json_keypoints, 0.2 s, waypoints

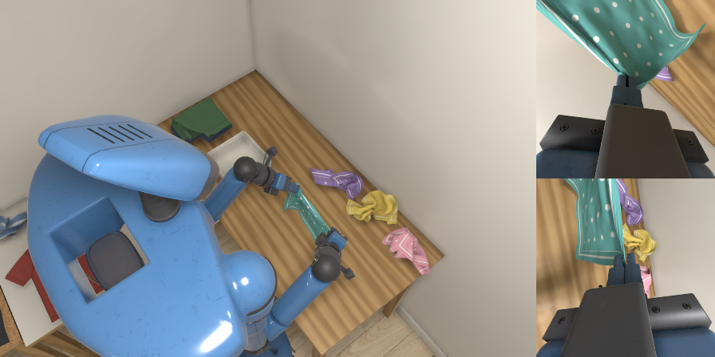R 442 -124 1071, 59 48 -64, 75 -3 67, 6. L 448 78 1074, 60 -31 -74, -20 83 -51, 2. Base. Camera -26 -515 2378, 28 44 -85, 80 -60 -5
{"right": {"points": [370.6, -182.1, 1148.4, 432.2, -123.7, 1062.6, 451.3, -124.3, 1079.7]}, "left": {"points": [375.7, 115.4, 1162.3, 445.3, 87.5, 1067.9, 449.9, 68.9, 1079.4]}, "base": [0.0, 0.0, 0.000]}

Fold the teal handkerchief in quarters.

{"right": {"points": [370.1, -182.9, 1149.1, 433.9, -124.9, 1065.2, 448.8, -125.4, 1078.5]}, "left": {"points": [376.4, 113.5, 1162.6, 447.1, 87.4, 1068.5, 449.0, 66.9, 1078.4]}, "base": [0.0, -0.1, 0.000]}
